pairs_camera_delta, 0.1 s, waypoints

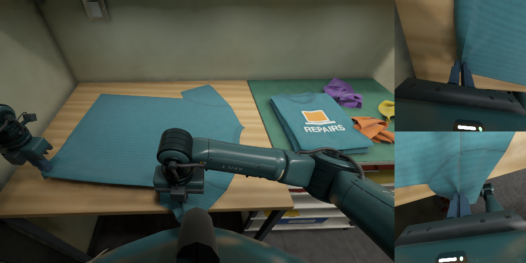R -39 177 513, 1 70 72, 100 2 -4, 4. L -471 111 598, 1 69 72, 100 6 -6, 6. Base. Head 0 46. Camera 1362, 0 -70 -72

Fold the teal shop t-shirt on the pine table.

R: position x=+8 y=-6 z=-29 rotation rx=-0.1 ry=+0.4 rz=+0.1 grip=-3 | L: position x=+6 y=+11 z=-31 rotation rx=+0.0 ry=+1.2 rz=+1.6 grip=+1 | base forward=+0 left=+0 turn_left=+0.0 | head pan=+0.1 tilt=+0.2
